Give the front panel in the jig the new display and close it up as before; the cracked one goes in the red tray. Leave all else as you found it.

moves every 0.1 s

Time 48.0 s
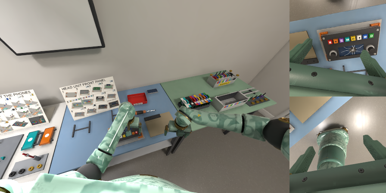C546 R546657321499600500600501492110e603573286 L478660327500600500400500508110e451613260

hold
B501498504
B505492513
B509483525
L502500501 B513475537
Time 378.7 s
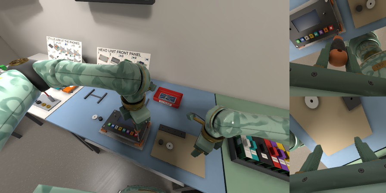C546 R558621292501600499562500578073e625555269 L492593302500600500548500412031e420544311

L500504500500554500500
L499503500500534500500
hold
L499503500500502500500
L500503500500501500500
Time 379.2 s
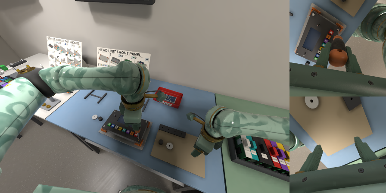C546 R558621292501600499562500578073e625555269 L492593302500600500498500400031e421549310

hold
hold
L500498500500496500500
L500494500500489500500
L500494500500470500500
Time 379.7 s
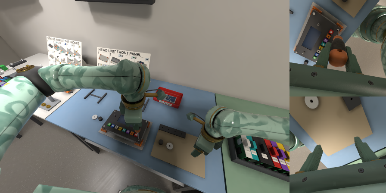C546 R558621292501600499562500578073e625555269 L492592302500600500505500400031e421547310

L500497499500452500500e498482501
L501498499500444500500
L501498500500443500500
L501499500500443500500
L500499499500443500500
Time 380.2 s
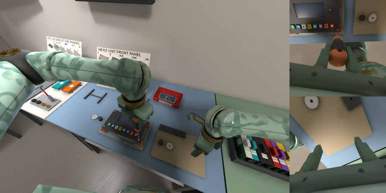C546 R558621292501600499562500578073e625555269 L493591302500600500588500452031e420535311

L500499500500443500500
L500499500500442500500e502481498
L501499499499443500500
L500499499500443500500
L500499500500442500500
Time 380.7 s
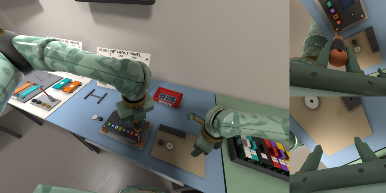C546 R558622292501600499562500578073e625555269 L493591302500600500583500556031e422524310

L500499500500442500500
L500499500500443500500
L500499500500442500500
L500499500499443500500
L500499500499443500500
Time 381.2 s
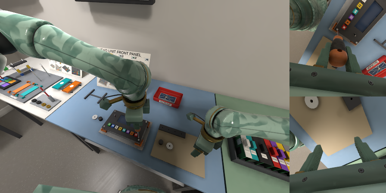C546 R558622292501600499562500578073e625555269 L493591303500600500486500599031e425512307

L500499499500443500500
L500499499500443500500
L500499499499443500500
L500499499499443500500
L500499499500443500500
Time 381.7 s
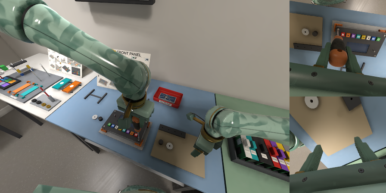C546 R558622292501600499562500578073e625555269 L493591303500600500405500532031e430499302

L499499499500447500500
L499499500500467500500
L500500500500489500500
L500500500
hold
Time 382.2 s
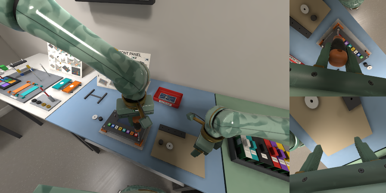C546 R558622292501600499562500578073e625555269 L493592303500600500402500481031e434494299

hold
L499500499
L498501500
L498503500
L499505499500504500500
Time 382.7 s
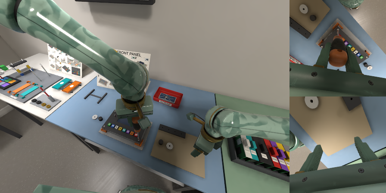C546 R558622292501600499562500578073e625555269 L492593303500600500402500483031e434494299

L500504499500525500500
L500503500500547500500
L499502500500556500500
L499502500500558500500
L499502500501559500500
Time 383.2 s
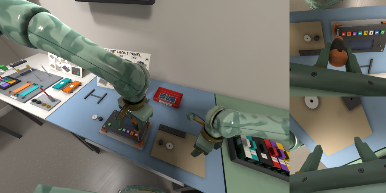C546 R558622292501600499562500578073e625555269 L492593302500600500426500568031e428504304

L499502500501559500500
L500502501501558500500
L500502501501559500500
L500502501501559500500
L499502500501559499500
